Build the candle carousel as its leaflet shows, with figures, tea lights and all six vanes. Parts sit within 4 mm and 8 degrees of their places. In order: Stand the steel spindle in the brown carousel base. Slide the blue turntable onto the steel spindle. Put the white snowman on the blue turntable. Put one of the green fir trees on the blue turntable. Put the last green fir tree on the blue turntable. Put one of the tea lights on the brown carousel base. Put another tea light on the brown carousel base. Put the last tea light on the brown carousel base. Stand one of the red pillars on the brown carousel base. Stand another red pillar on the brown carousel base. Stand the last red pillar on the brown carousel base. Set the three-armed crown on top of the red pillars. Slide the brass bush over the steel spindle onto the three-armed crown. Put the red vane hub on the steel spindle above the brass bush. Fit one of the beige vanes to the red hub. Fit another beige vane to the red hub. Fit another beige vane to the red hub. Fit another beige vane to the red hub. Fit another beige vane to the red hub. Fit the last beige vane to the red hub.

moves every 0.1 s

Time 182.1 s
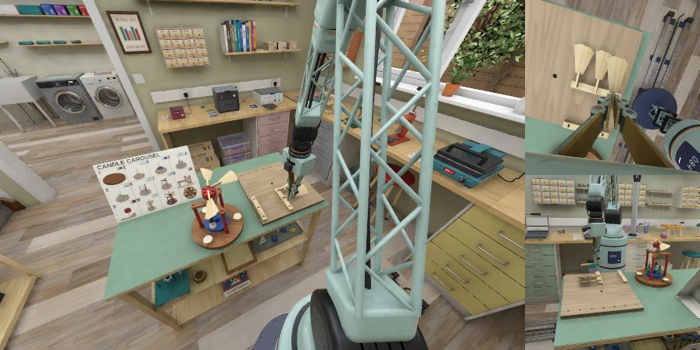C541 R535657405498600500559501419005e540467356

R465464500501464497500
R462463501502461498500
R461463501502460499500
R462463501502460500500
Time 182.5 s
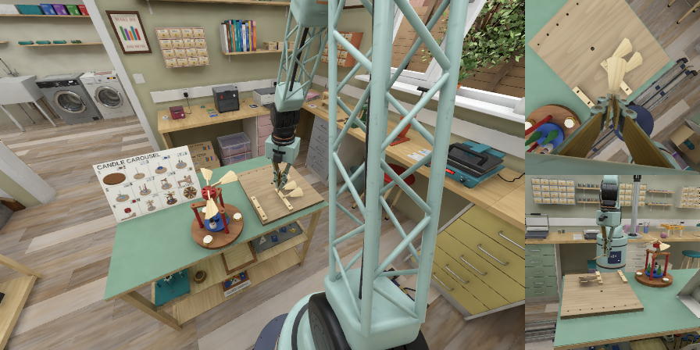C541 R519641406502600504593499464005e530458341

R462464501503460500500
R461464500503460501500
R461464500503460501500
R461465500502460502500
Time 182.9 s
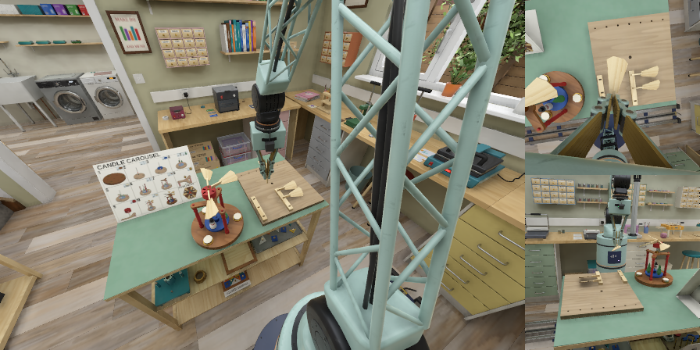C541 R503625406500600509597498522005e525452326

R460468497502459503500
R460471494502459504500
R460476490502461504500
R460480487501461504500
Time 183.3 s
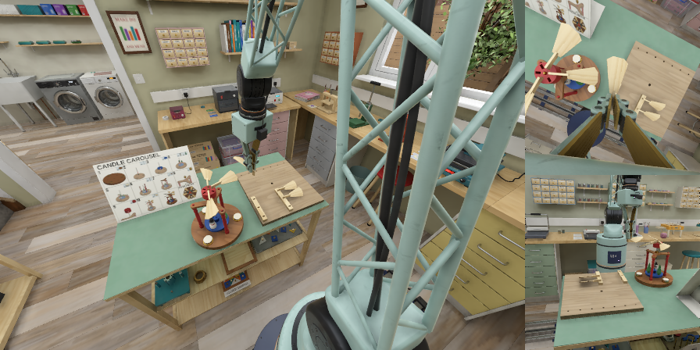C541 R486614403492599511569498573005e524449315

R460484485501461505500
R460486482500462505500
R459491478500461505500
R457494474499460505500
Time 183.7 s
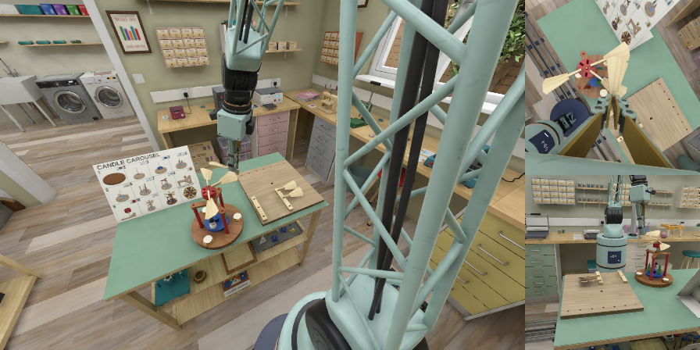C541 R469609395484599505518498598005e522447310

R456497472498459506500
R456499470497459506500
R456501469496460506500
R457501468496461506500
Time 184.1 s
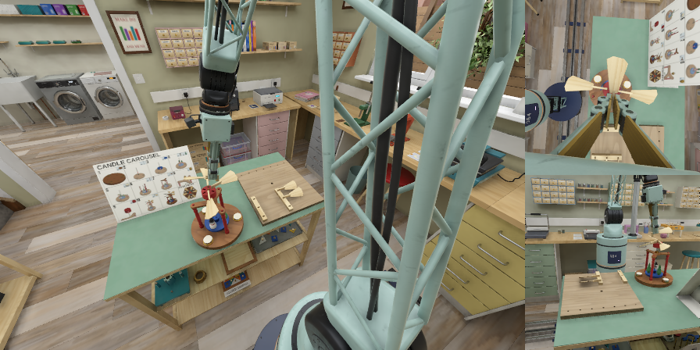C541 R450608382480598492460499592005e515449312

R463505473496465505500
R471511478496471504500
R482515488497481504500
R492516494498489503500
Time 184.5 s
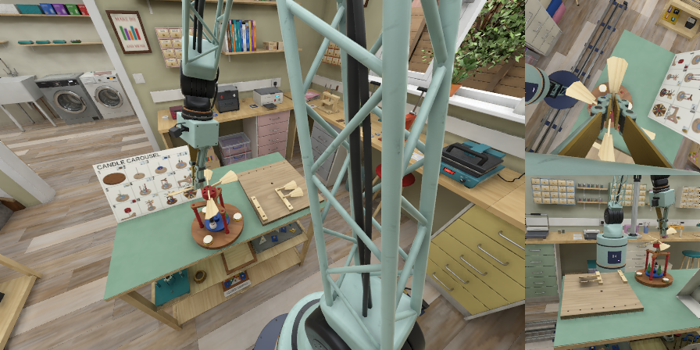C541 R440612374482596481430500571005e507452317

R499511498
R500505500
R500500500500500500500
R500500500
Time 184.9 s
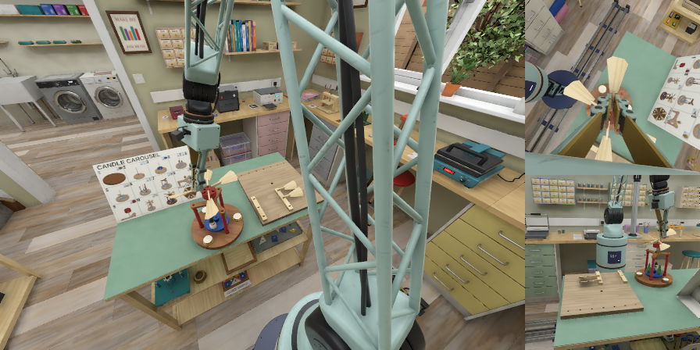C541 R440614374481596480428500570005e506453319

hold
hold
R502501502500499500500
R505503503
R504504503500499500500
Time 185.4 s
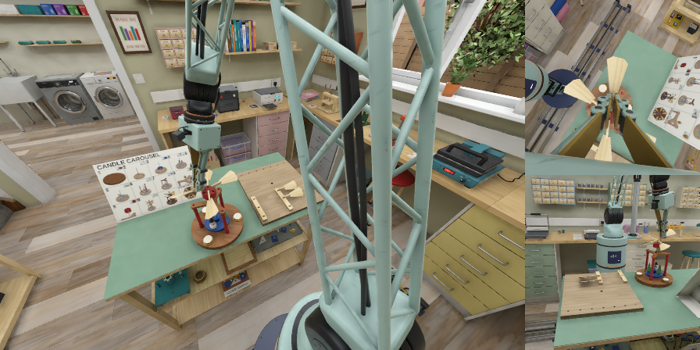C541 R441615375481596480427500569005e506453320

R502504501
R501504501501500499500
R500504500503500497500
R498505498507500493500
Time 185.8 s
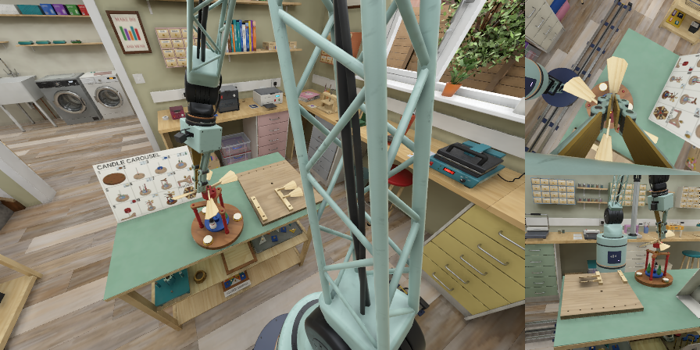C541 R441617375482597481427500569005e505454320

R497505496511500490500
R497502497509500492500
R498500499
hold
